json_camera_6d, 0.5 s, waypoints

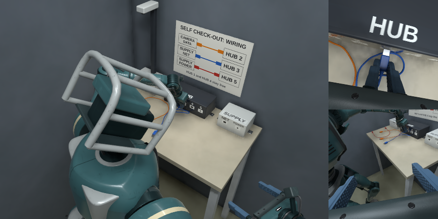R 242 249 779, -49 -22 84, 84 -36 40, 110. L 85 -22 1435, 22 51 83, 81 39 -44, 15. Base. Camera 1808, 3 -77 -64
{"right": {"position": [0.242, 0.249, 0.779], "rotation": [-0.217, -0.906, -0.363, 0.845, -0.361, 0.396], "gripper": 0.110}, "left": {"position": [0.085, -0.022, 1.435], "rotation": [0.549, -0.769, 0.326, 0.807, 0.388, -0.444], "gripper": 0.015}, "base": [0.000, 0.000, 0.000]}

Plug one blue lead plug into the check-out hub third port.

{"right": {"position": [0.242, 0.249, 0.779], "rotation": [-0.217, -0.906, -0.363, 0.845, -0.361, 0.396], "gripper": 0.110}, "left": {"position": [0.092, -0.027, 1.444], "rotation": [0.550, -0.770, 0.325, 0.807, 0.388, -0.445], "gripper": 0.000}, "base": [0.000, 0.000, 0.000]}
